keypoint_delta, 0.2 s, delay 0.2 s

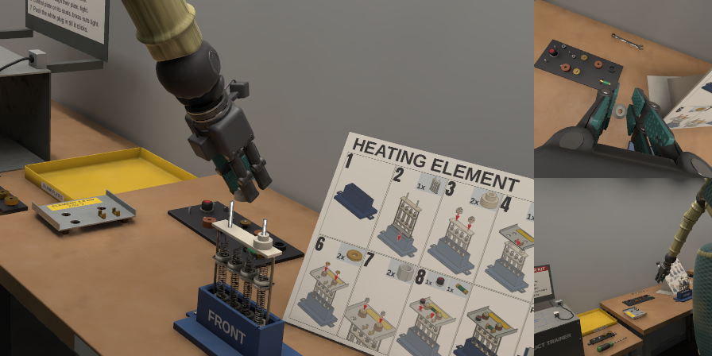R 14 473 1292, 42 82 38, 67 0 -74, 24. Camera 646, 3 34 94, 100 -9 0

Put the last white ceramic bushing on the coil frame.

R497453424519501484502500490
